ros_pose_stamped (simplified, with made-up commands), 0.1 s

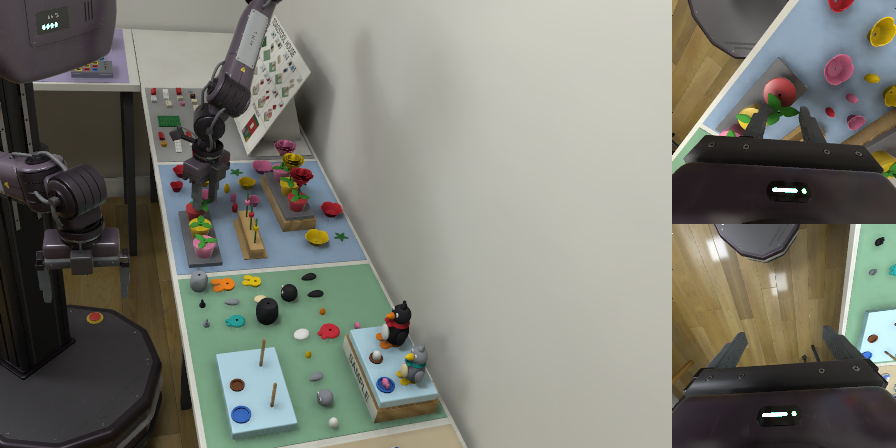R 389 -224 174, 0 0 -100, 71 71 0, 110. L 278 231 72, 0 0 -100, 4 100 -1, 44. Base. Camera 1048 -773 975, -32 74 -59, 85 49 16
right_pose: {position: {x: 0.3894, y: -0.2236, z: 0.1738}, orientation: {x: -0.383, y: -0.924, z: 0.000, w: 0.002}}
right_gripper: {position: 0.1100}
left_pose: {position: {x: 0.2780, y: 0.2307, z: 0.0722}, orientation: {x: -0.022, y: -1.000, z: 0.003, w: 0.001}}
left_gripper: {position: 0.0440}
base: {forward: 0.0000, left: 0.0000, turn_left: 0.000}

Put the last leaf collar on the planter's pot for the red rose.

right_pose: {position: {x: 0.3895, y: -0.2235, z: 0.1738}, orientation: {x: -0.383, y: -0.924, z: 0.000, w: 0.002}}
left_pose: {position: {x: 0.2673, y: 0.2305, z: 0.0695}, orientation: {x: -0.022, y: -1.000, z: 0.002, w: 0.001}}
left_gripper: {position: 0.0416}
